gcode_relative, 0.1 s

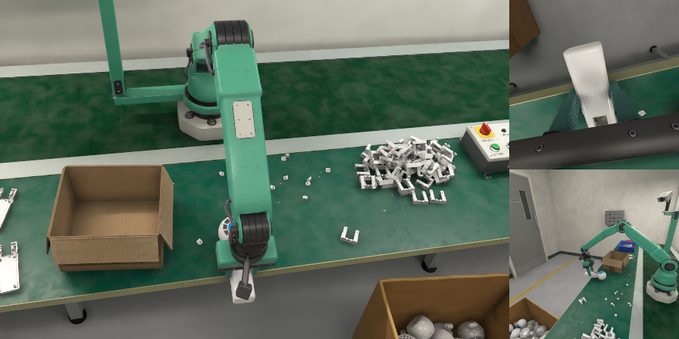R 510 -4 31, -23 0 -97, -3 -100 0, 42. Camera 1070 -160 952, -66 19 -73, 20 98 7

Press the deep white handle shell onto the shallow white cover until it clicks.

G91 G1 X-0.8 Y-0.3 Z-1.2 A0.0 B0.0 C0.0 S31.9
